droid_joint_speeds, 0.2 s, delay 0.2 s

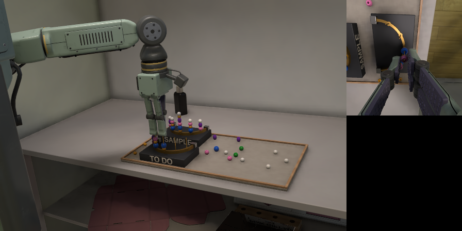R joints -42 99 86 106 81 92 37, 702 -97 101, 0 0 -100, -98 19 0, 11. Torso joints 486. Base. Camera -147 -409 431, 90 29 -32, 28 -96 -8

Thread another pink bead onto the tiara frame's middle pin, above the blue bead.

[0.00, -0.05, 0.08, 0.02, 0.07, -0.06, -0.01, 0.92, 0.000, 0.000, 0.000, 0.00]
